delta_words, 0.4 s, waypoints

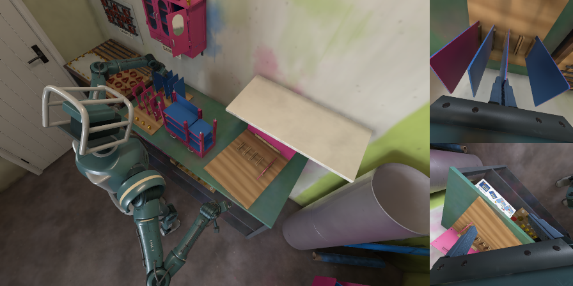R 70 1065 236, 32 91 26, -88 39 -27, 110. L -323 1004 1149, 24 90 37, -81 -3 59, 3. Base. Camera 1234, 3 86 51, 100 -3 0

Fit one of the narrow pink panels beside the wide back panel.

R right 0 L left 5 up 141 near 55 tipaway 7 cw 16 tipleft 10 close 3 B500500500
